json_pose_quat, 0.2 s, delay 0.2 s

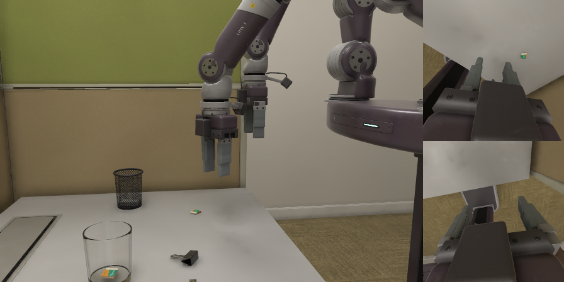R 326 -208 205, 0 0 -100, 0 -100 0, 94. L 457 -34 145, -1 0 -100, 50 -87 -1, 43. Camera 574 745 335, -13 -98 -16, -99 14 0
{"right": {"position": [0.326, -0.208, 0.205], "rotation": [0.000, 1.000, 0.000, 0.000], "gripper": 0.094}, "left": {"position": [0.457, -0.034, 0.145], "rotation": [0.003, -0.967, -0.256, 0.002], "gripper": 0.043}}

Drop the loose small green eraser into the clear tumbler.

{"right": {"position": [0.326, -0.209, 0.205]}, "left": {"position": [0.485, -0.108, 0.086], "rotation": [-0.002, -0.932, -0.364, 0.001], "gripper": 0.040}}
